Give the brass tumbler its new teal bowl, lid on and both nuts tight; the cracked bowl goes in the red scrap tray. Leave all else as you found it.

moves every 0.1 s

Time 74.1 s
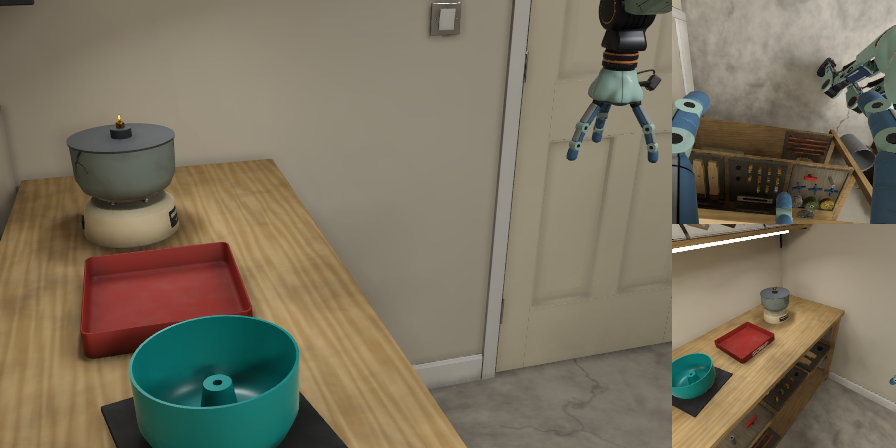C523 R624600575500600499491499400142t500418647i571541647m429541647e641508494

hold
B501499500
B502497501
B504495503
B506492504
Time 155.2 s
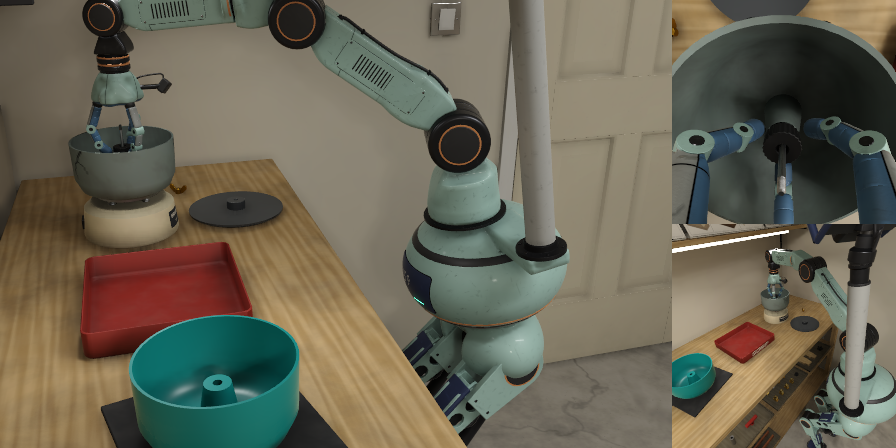C523 R394604589500600500471500404044t500470646i526515647m474515647e481542588

R500500501499556500500
R500500500499556500500
R500500500500557500500
R500500500500557500500
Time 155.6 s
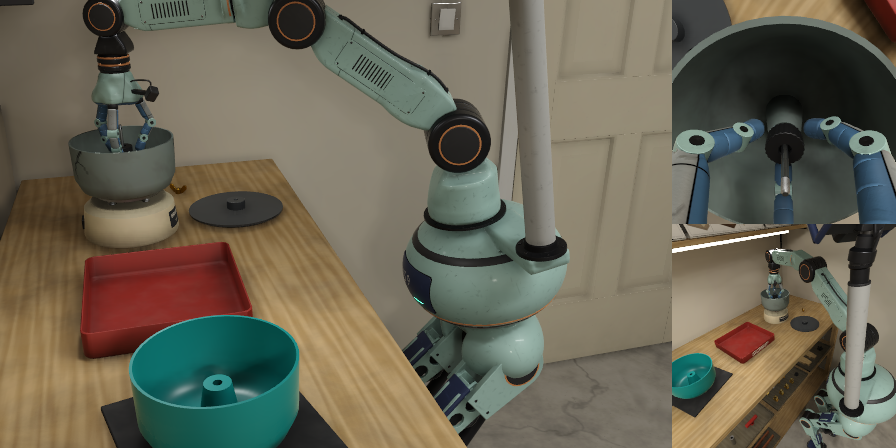C523 R394604589500600499409500459044t500470646i526515647m474515647e481542589

R500500500500555500500
R500500500500556500500
R500500500500556500500
R500500500500557500500
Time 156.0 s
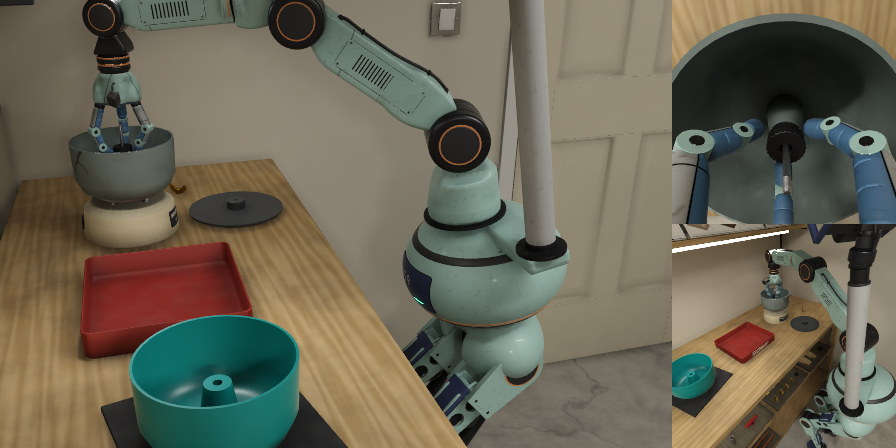C523 R394604589500600500408500539044t500470646i526515647m474515647e481542589

R500500500500557500500
R500500500500557500500
R500500500500556501500t500504500i495497500m505498500
R500500500500556501500
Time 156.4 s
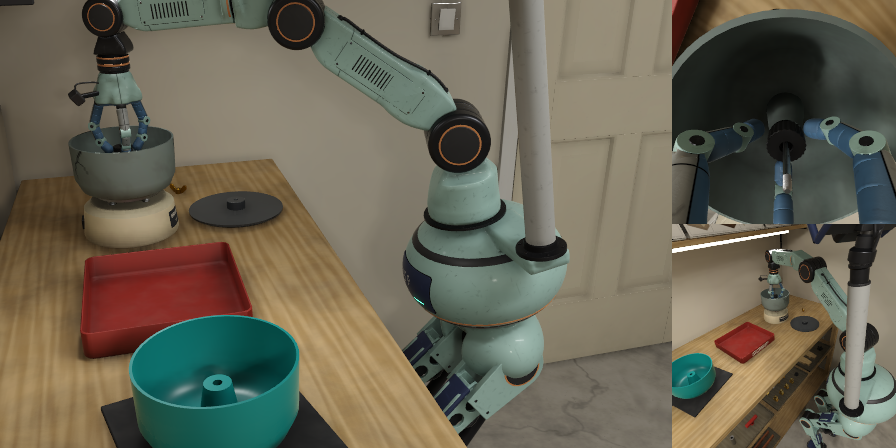C523 R394604589501600500459500591044t500471646i526515647m474515647e481542588

R500499500499546500500t500504500i495497500
R500500500499525500500t500504500i499500499m504498500
R500500500500496500500t500504500m504497500
R501500500501468500500t500504500m504497500
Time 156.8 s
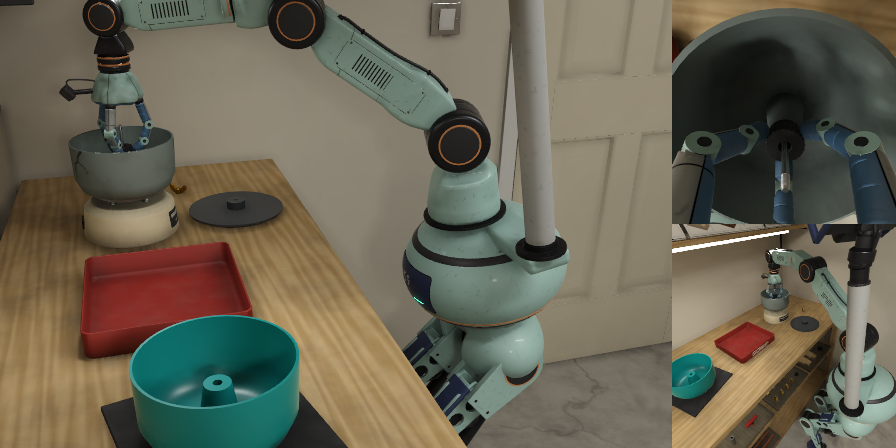C523 R394604589500600499505501600033t500476646i523513647m480512647e481542589

R500500500500450500500t500499500m505497500
R500499500500444500500t500505498i493495497m507497497
R500500500500444500500t500511495i485489493m515493492
R500500500500443500500t500517493i479486490m521491488
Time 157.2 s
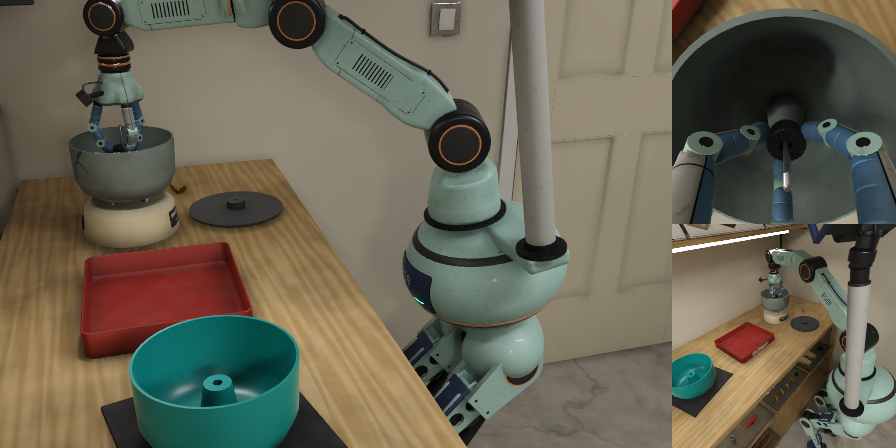C523 R394604589500600499432501574031t500478646i522514646m480509647e481541589

R500499499500444500500t500515493
R500499499500444500500i481486490m521492489
R500499499500443500500i481485490
R500499498500443500500t500514494
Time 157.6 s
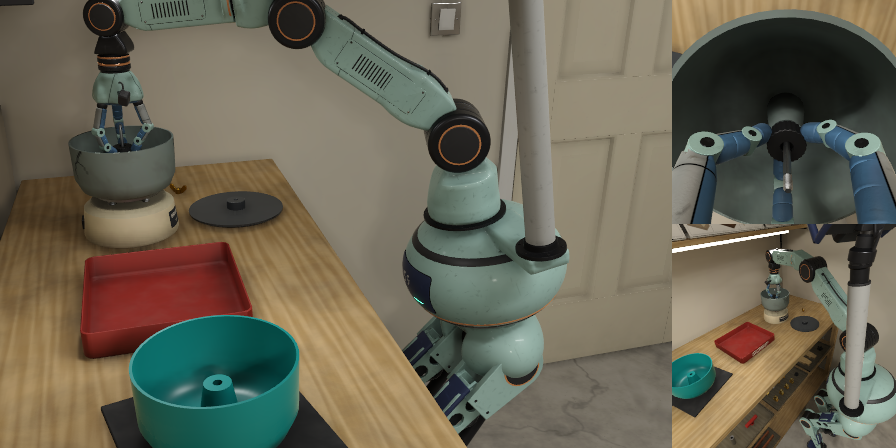C523 R394604590500600499401500510029t500479646i521514646m481509646e481541589

R500499498500443500500m522493489
R501499498500443500500
R501499498500443500500i482484490
R501499498501443500500
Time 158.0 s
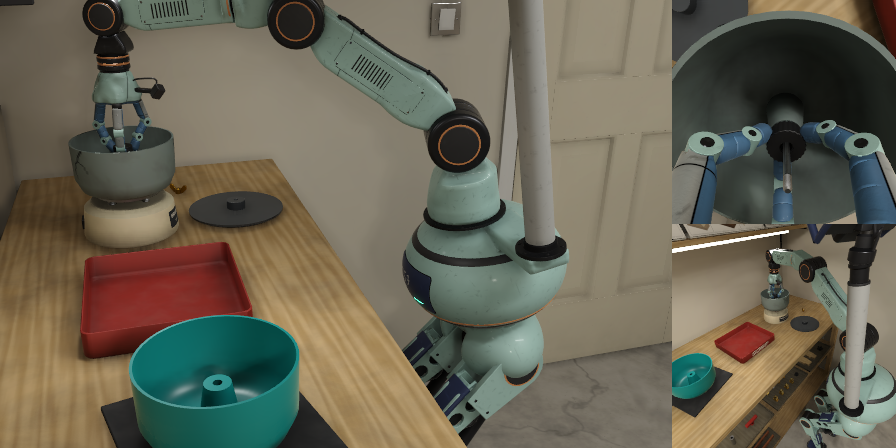C523 R394604590500600499434499425029t500479646i521514646m480509646e481542589

R502499498501444500500
R502499498500443500500
R503499498500444499500i483485490m523494488
R503499498500444500500
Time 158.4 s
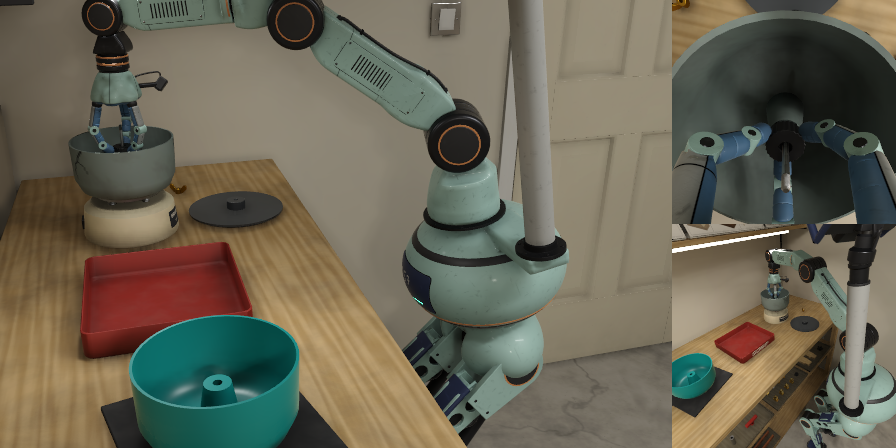C523 R393603589500600499502499400029t500478646i521512646m480510646e481542589

R503499499500444500500
R503499500500443500500
R503499500501444500500
R503498500501443500500
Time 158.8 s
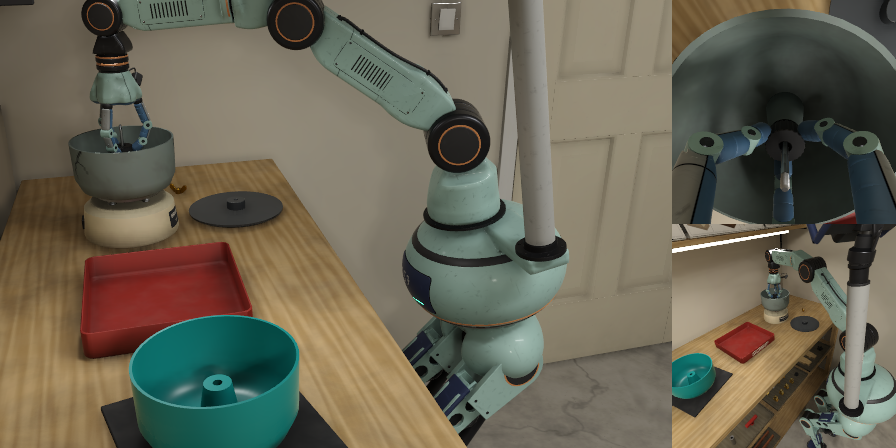C523 R393603589500600499582500443029t500477646i522511646m481510646e481542589

R503498501500454499500
R503496501500476499500i482489490m521494489
R502497502
R501498501t500516493i478491490m517492491
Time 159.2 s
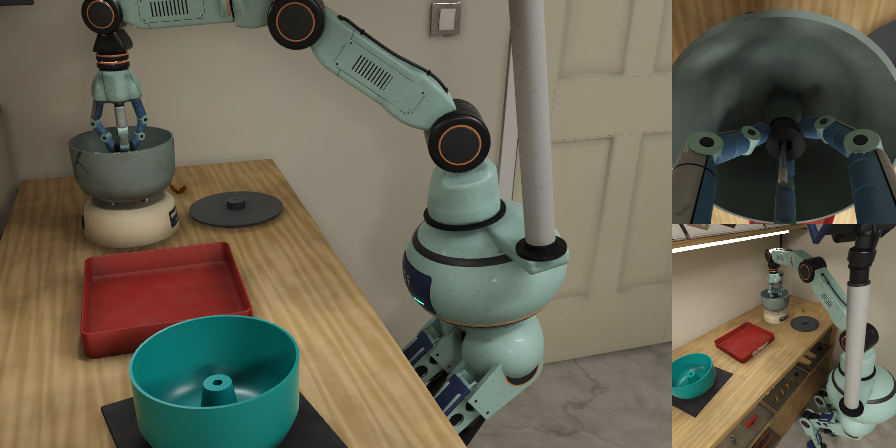C523 R394602589500600499599500483029t500477646i524509646m484511645e481542589

hold
hold
R501491501
R501483501500501500500
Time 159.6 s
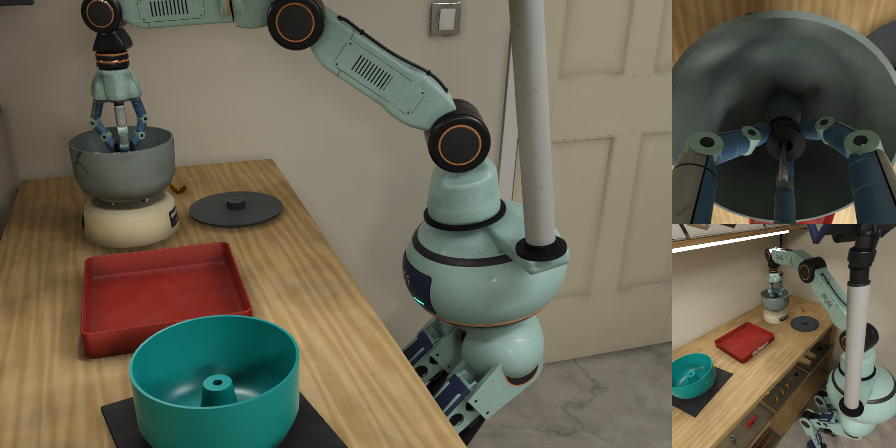C523 R394602589500600500599499483029t500478646i523510646m483511645e481542589

R501475501
R501471502500501500500i478491490m517491491
R501475502
R501481503499501500500
